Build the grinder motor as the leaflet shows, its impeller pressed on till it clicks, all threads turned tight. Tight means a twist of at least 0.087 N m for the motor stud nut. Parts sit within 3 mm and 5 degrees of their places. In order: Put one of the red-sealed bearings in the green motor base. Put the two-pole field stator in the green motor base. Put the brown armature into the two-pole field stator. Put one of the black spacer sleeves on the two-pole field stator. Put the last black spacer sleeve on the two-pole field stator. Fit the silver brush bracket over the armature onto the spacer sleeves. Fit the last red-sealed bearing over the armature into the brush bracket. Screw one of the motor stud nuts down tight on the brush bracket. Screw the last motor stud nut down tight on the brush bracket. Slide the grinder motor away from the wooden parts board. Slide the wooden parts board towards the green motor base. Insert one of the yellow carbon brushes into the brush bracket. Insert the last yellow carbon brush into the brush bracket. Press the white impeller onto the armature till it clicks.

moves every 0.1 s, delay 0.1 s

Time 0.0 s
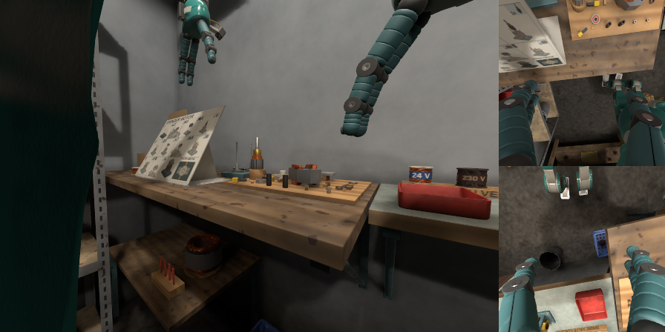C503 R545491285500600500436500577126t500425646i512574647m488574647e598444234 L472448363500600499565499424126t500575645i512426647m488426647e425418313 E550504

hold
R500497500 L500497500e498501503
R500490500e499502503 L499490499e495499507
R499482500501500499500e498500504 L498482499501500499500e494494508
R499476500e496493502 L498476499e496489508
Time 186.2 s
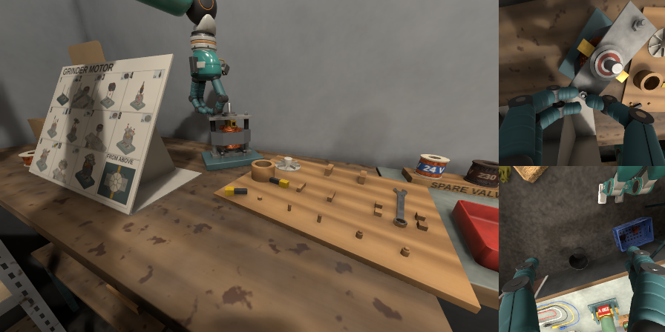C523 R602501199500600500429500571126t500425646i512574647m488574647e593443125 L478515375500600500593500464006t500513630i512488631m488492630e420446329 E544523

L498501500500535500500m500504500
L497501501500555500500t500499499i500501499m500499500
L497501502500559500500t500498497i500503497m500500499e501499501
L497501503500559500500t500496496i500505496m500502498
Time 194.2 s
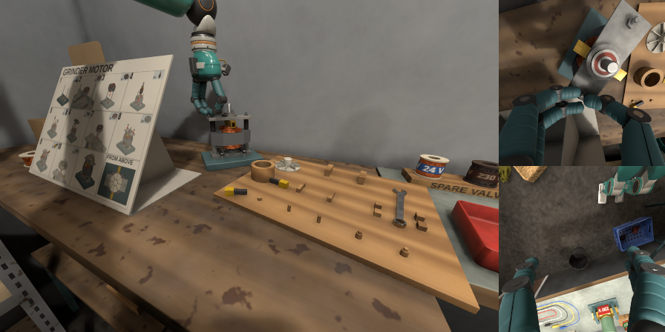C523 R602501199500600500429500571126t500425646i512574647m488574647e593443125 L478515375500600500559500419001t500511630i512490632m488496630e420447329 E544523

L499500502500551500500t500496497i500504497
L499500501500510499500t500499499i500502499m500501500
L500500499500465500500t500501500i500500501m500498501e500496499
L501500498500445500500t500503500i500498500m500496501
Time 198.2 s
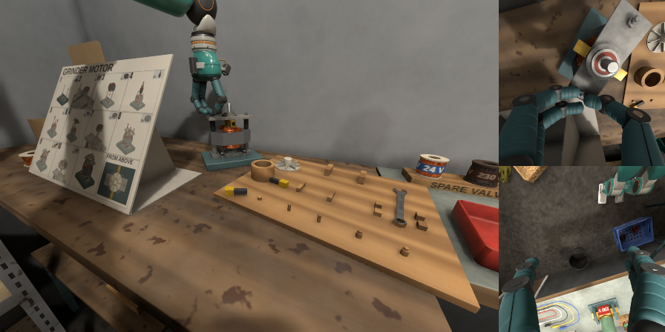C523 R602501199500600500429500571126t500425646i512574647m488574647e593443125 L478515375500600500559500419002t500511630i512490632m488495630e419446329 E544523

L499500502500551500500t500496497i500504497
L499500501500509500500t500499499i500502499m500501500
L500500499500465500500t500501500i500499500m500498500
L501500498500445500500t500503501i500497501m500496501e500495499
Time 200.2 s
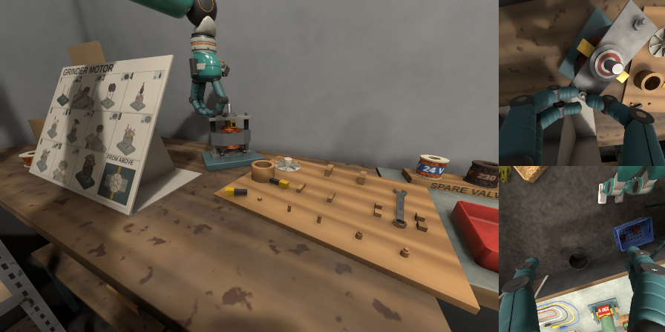C523 R602501199500600500429500571126t500425646i512574647m488574647e593443125 L478516375500600500590500457008t500514631i512487632m488492630e420446329 E544523

L498500501500535500500t500493499i500507499
L497501502500556500500t500499498i500503498m500500499
L497501502500559500500t500497497i500505497m500501499
L498501503500559500500t500495496i500506496m500502498
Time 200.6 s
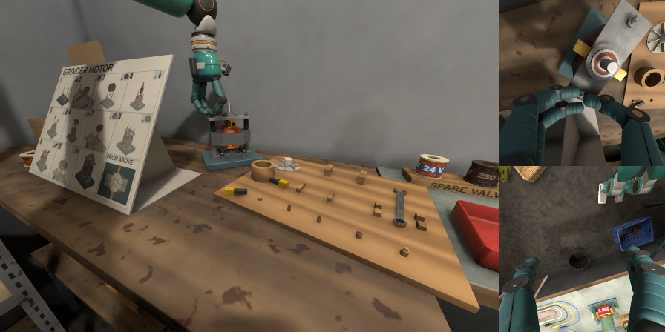C523 R602501199500600500429500571126t500425646i512574647m488574647e593443125 L478515375500600500559500419001t500511631i512490632m488495630e419447329 E544523

L499500502500551500500t500495497i500505497e500499500
L499500500500510500500t500498499i500502499m500501500
L500500499500465500500t500501500i500499500m500498501
L501500498500445500500t500503500i500498500m500496501
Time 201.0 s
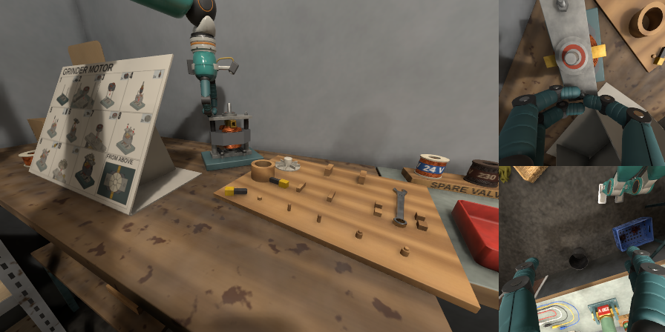C523 R602501199500600500429500571126t500425646i512574647m488574647e593443125 L478515375500600500535500406000t500511630i512490632m488497629e419446329 E544523

L502501498500441500500t500504500i500496500m500494501
L502501498500440500500m500494500e502495500
L503500499500449500500t500494500i500506499m500502501
L501499500500491500500i500507499
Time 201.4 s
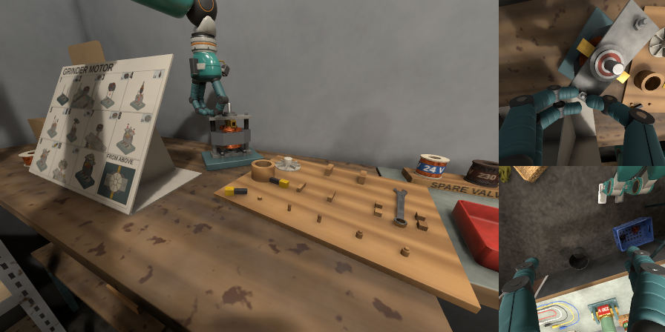C523 R602501199500600500429500571126t500425646i512574647m488574647e593443125 L478516375500600500590500457008t500514630i512487632m488491630e420445329 E544523

L498501501500535500500t500493499
L497501502500555500500t500499498i500502498m500500499
L497501502500559500500t500497497i500504497m500500499
L498501503500560500500t500495496i500506496m500501498
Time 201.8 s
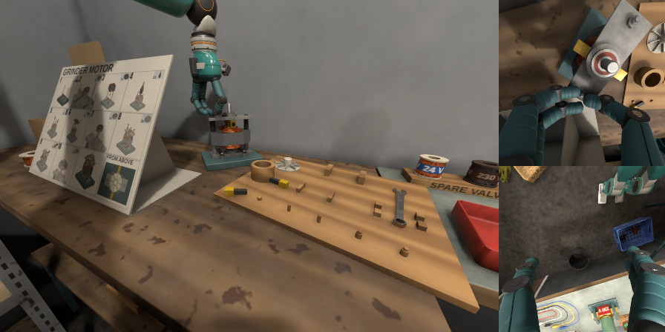C523 R602501199500600500429500571126t500425646i512574647m488574647e593443125 L478515375500600500559500419001t500511630i512490632m488495630e419447329 E544523

L498500503500551500500t500495497i500505497
L499500501500509500500t500499499i500502499m500501500e500499500
L500500499500465500500t500501500i500499500m500498501
L501500498500445500500t500503500i500497500m500497501
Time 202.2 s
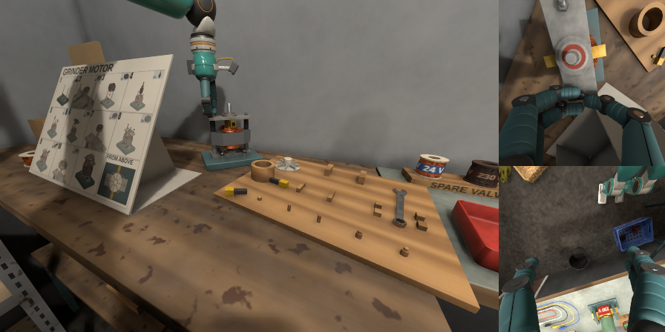C523 R602501199500600500429500571126t500425646i512574647m488574647e593443125 L478515376500600500525500403001t500511630i512490632m488496629e419447329 E544523

L502501498500441500500t500504500i500496500m500495500e503496501
L502501498500441500500m500496500
L503499499500449500500t500494499i500506499m500503500
L500500500500490500500i500506499m500504501
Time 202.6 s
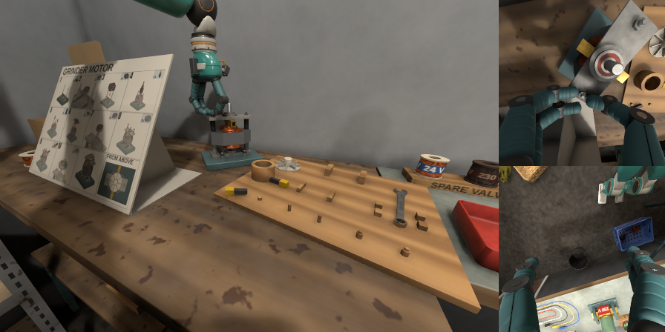C523 R602501199500600500429500571126t500425646i512574647m488574647e593443125 L478515375500600500593500464007t500513630i512487631m488492630e420446329 E544523

L499500501500535500500i500506499
L497501502500555500500t500499499i500501499m500499500
L497501502500559500500t500498498i500503498m500500499
L497501503500559500500t500496497i500505497m500501498e501500501
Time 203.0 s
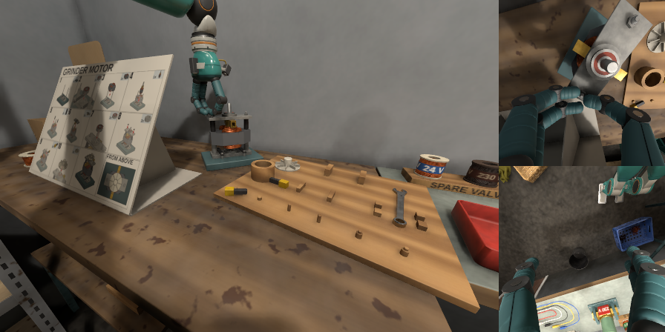C523 R602501199500600500429500571126t500425646i512574647m488574647e593443125 L478515375500600500559500419002t500511630i512490632m488495630e419447329 E544523

L498501503500555500500t500495496m500503498
L499500502500535500500
Lt500494497i500506497
hold
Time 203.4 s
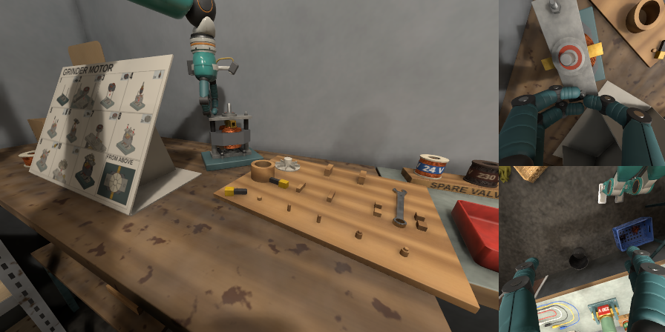C523 R602501199500600500429500571126t500425646i512574647m488574647e593443125 L478516376500600500498500400000t500511630i512490631m488497629e420447329 E544523

hold
L500500499500475500500t500497498i500503498
L500501498500450500500t500501500i500501500
L501501498500441500500t500502500i500499500m500498500e501496500
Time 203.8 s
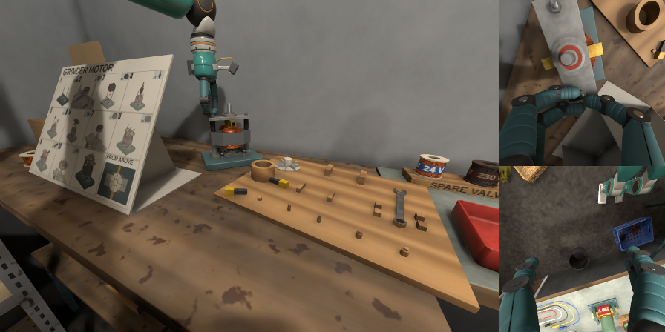C523 R602501199500600500429500571126t500425646i512574647m488574647e593443125 L478516375500600500534500406000t500511630i512490631m488497628e419447329 E544523

L501501498500440500500t500503500i500497500m500496500
L503500499500441500500t500503500i500496500
L503500499500449500500t500495499i500506499m500500502
L501500500500491500500i500506499
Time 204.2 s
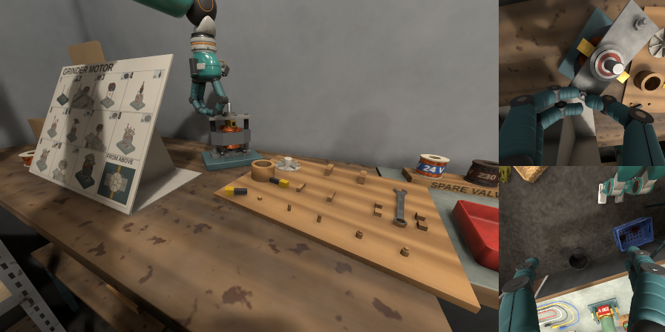C523 R602501199500600500429500571126t500425646i512574647m488574647e593443125 L478516375500600500590500456006t500513630i512487631m488494628e420446329 E544523

L499500501500535500500t500497500
L497500502500555500500t500499499i500502498m500499500
L497500502500559500500t500497497i500504497m500500499e501499501
L498500502500559500500t500494496i500505496m500502498
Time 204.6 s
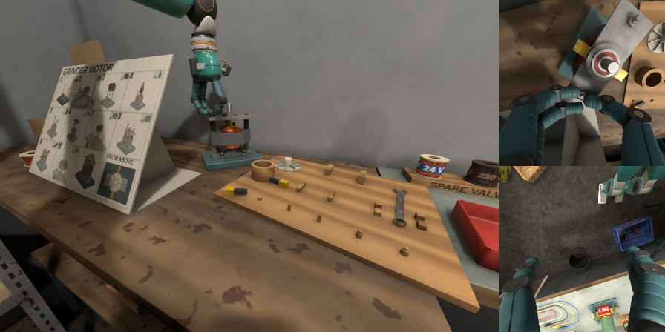C523 R602501199500600500429500571126t500425646i512574647m488574647e593443125 L478515375500600500559500419002t500511630i512490632m488495630e420446329 E544523

L499500502500551500500t500495497i500504498m500502499
L499500501500509500500t500499499i500502499m500500501
L500500499500465500500t500502500i500499500m500498501
L501500498500445500500t500503500i500498500m500496501
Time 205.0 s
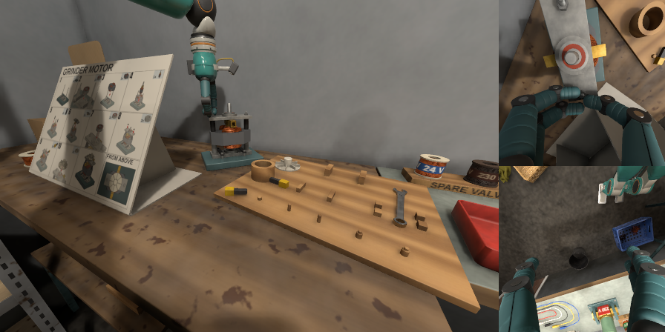C523 R602501199500600500429500571126t500425646i512574647m488574647e593443125 L477515376500600500525500403001t500511630i512490631m488496630e419447329 E544523

L502501498500441500500t500504500i500496500m500496500e502495500
L503501498500440500500t500502500i500498500m500494500
L503499499500449500500t500494500i500505500m500503501
L500500499500490500500
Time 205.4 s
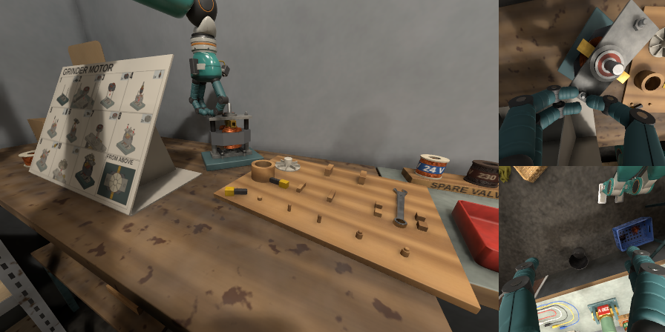C523 R602501199500600500429500571126t500425646i512574647m488574647e593443125 L478516375500600500593500464007t500513630i512488631m488491630e420446329 E544523

L499500501500535500500
L497501502500555500500t500499498i500502498m500500499
L497501502500559500500t500497497i500504497m500500498
L498501503500560500500t500495496i500505496m500501498
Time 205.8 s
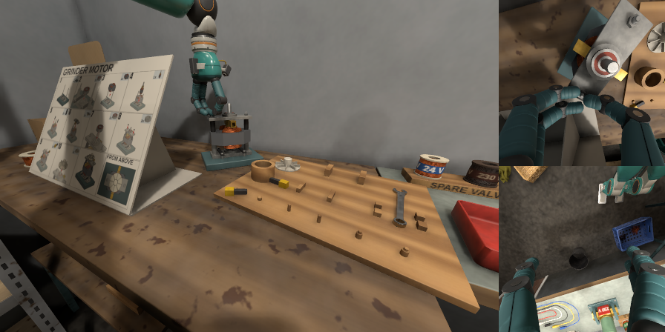C523 R602501199500600500429500571126t500425646i512574647m488574647e593443125 L478516375500600500559500419001t500511630i512490632m488495630e419447329 E544523

L499500503500551500500t500496498i500504498e500500500
L499500501500510500500t500499499i500501499m500500501
L500500499500465500500t500501500i500499500m500498501
L501501498500444500500t500503500i500497500m500497501
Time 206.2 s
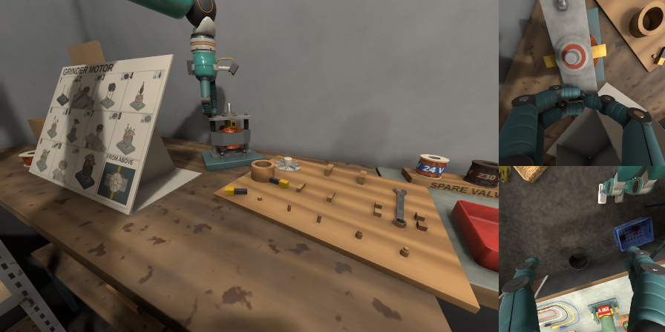C523 R602501199500600500429500571126t500425646i512574647m488574647e593443125 L477516376500600500524500403001t500511630i512490631m488496630e419447329 E544523

L502501498500441500500t500504500i500496500m500496500e501497500
L503500498500441500500t500503500i500498500m500497500
L503499499500449500500t500494499i500505499m500503500
L500500500500491500500m500504501
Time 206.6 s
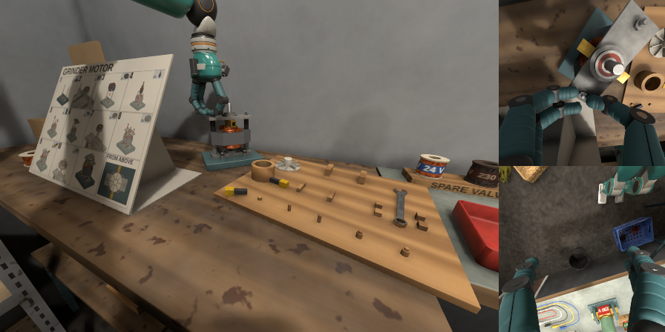C523 R602501199500600500429500571126t500425646i512574647m488574647e593443125 L478516375500600500593500464006t500514630i512488631m488492630e420446329 E544523

L498500501500535500500
L497501501500555500500t500499499i500501499m500499500e499499500
L497501502500559500500t500498498i500503498m500500499
L498501503500559500500t500496497i500504497m500502498
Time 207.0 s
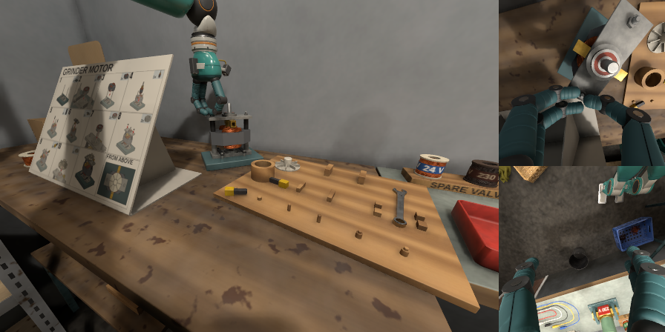C523 R602501199500600500429500571126t500425646i512574647m488574647e593443125 L478515375500600500559500419001t500511630i512489631m488495631e419446329 E544523

L498500503500551500500i500504498
L499500501500510500500t500499499i500501499m500501500
L500500499500465500500t500501500i500499500m500498501
L501500498500445500500t500502500i500497500m500496501e501497500
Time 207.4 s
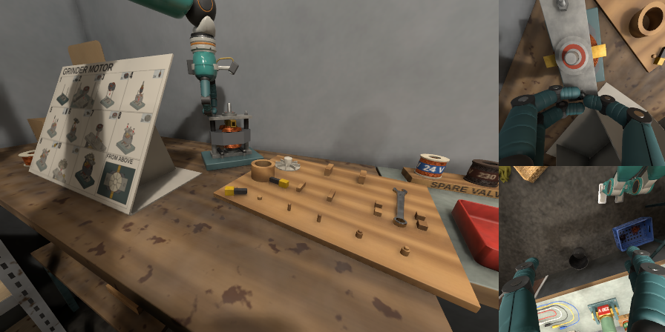C523 R602501199500600500429500571126t500425646i512574647m488574647e593443125 L477515376500600500524500403001t500511630i512490631m488497629e419447329 E544523

L502501498500440500500t500503500i500496501m500495501
L503501498500441500500i500498500
L503501499499450500500t500499500i500505500m500502501
L501499500500490500500m500504500e501497500
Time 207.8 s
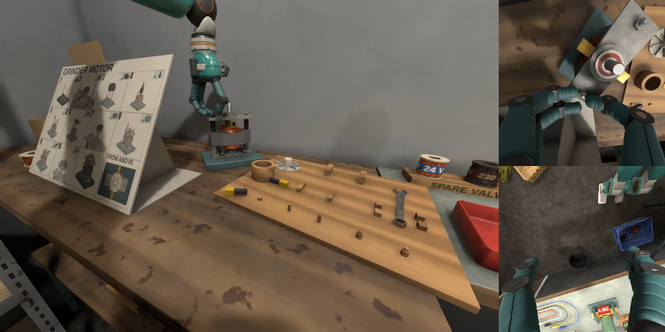C523 R602501199500600500429500571126t500425646i512574647m488574647e593443125 L478516375500600500590500456007t500514630i512487631m488492631e420447329 E544523

L499499501500535500500
L498500501500555500500i500506500
L498501502500559500500t500498498i500502498m500501499
L498500502500559500500t500496498i500504497m500502499
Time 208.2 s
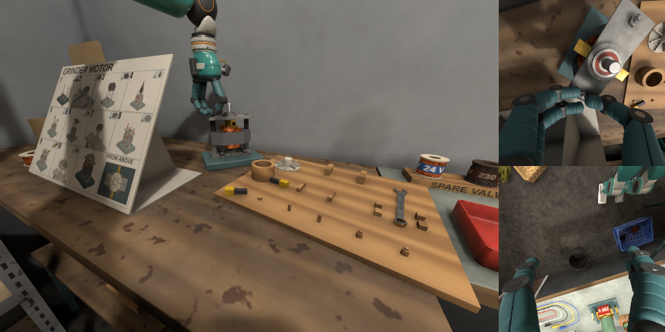C523 R602501199500600500429500571126t500425646i512574647m488574647e593443125 L478516375500600500559500419002t500512630i512491632m488496631e420447329 E544523

L499500502500551500500i500502498e500499500
L500500500500510500500t500499500i500502500m500501500
L501500498500465500500t500502501i500500501m500498501
L501500498500445500500t500504501i500498501m500496501
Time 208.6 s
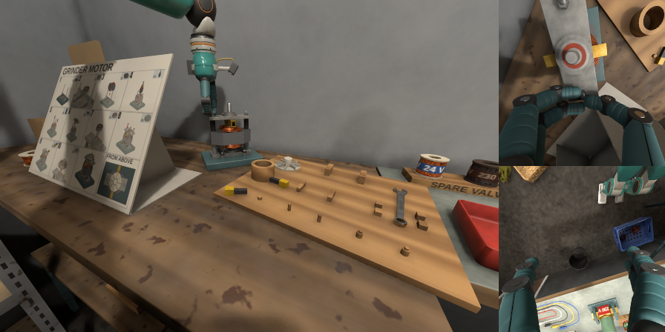C523 R602501199500600500429500571126t500425646i512574647m488574647e593443125 L477516376500600500525500403000t500511630i512490632m488497630e420446329 E544523

L502500498500441500500t500505501i500497500m500495501
L502500498500440500500t500502500m500496500e501497500
L502500499500449500500t500493499i500502498m500502500
L501500500500491500500i500502499
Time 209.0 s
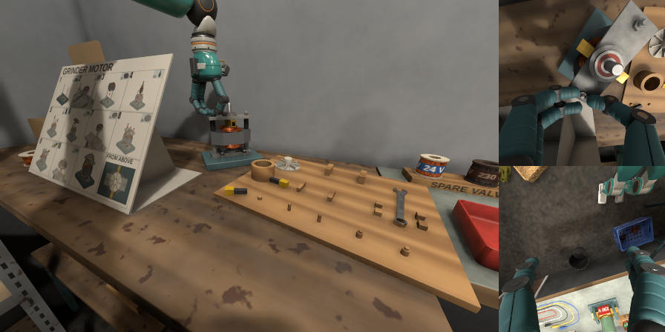C523 R602501199500600500429500571126t500425646i512574647m488574647e593443125 L478515375500600500590500457008t500515630i512488632m488493631e420446329 E544523

L499501501500535500500i500502499
L497501502500555500500t500499499i500502499m500500499
L496501502500559500500t500498498i500504498m500501499e499500500
L497501503500559500500t500496497i500505497m500502498e501499500
